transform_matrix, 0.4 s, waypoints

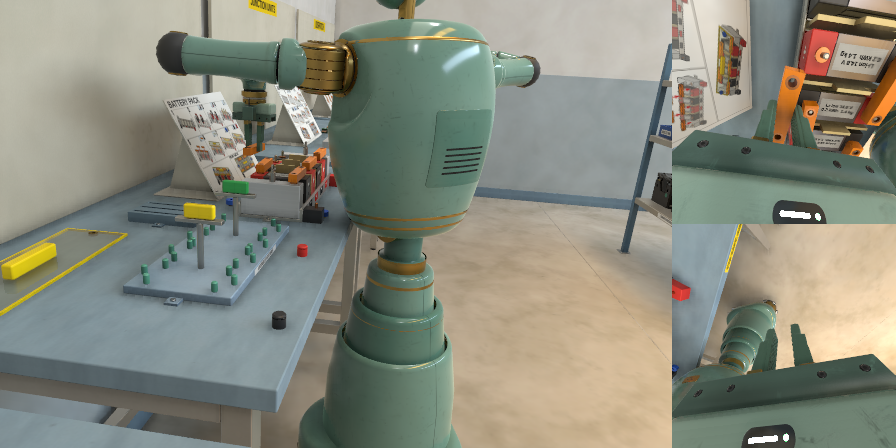R 328 -377 230, -1 0 -100, -1 -100 0, 20. L 404 216 147, 0 0 -100, -78 -63 0, 21. Base. Camera -905 904 397, 76 -57 -30, -59 -81 5
right matrix: 1.000 -0.005 -0.009 0.328 -0.005 -1.000 -0.001 -0.377 -0.009 0.001 -1.000 0.230; gripper: 0.020
left matrix: 0.630 -0.777 0.000 0.404 -0.777 -0.630 -0.003 0.216 0.002 0.002 -1.000 0.147; gripper: 0.021
base: 0.000 0.000 0.000

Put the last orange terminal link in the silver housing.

right matrix: 1.000 -0.005 -0.008 0.328 -0.005 -1.000 0.000 -0.377 -0.008 0.000 -1.000 0.230
left matrix: 0.705 -0.710 0.003 0.446 -0.710 -0.705 -0.007 0.118 0.007 0.003 -1.000 0.162; gripper: 0.010
